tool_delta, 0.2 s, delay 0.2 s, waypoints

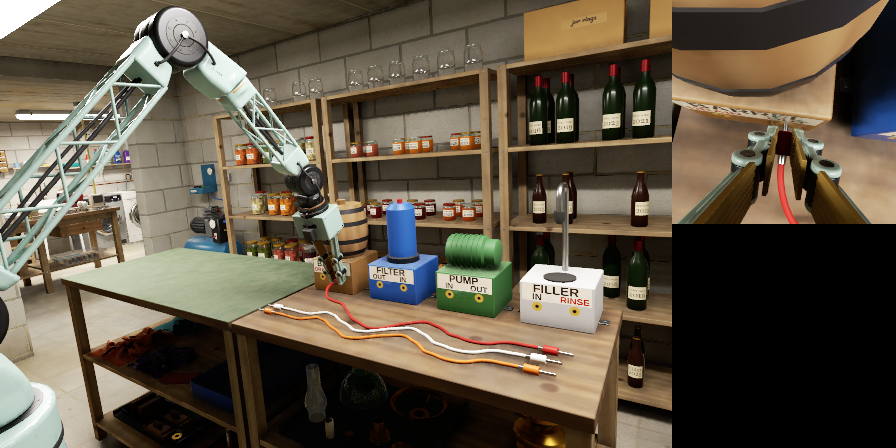R -31 396 1326, 20 94 28, 80 1 -60, 16. Base. Camera 1263, -1 17 99, 100 8 0

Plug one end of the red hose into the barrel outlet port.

R500501497500500501510 B500500500
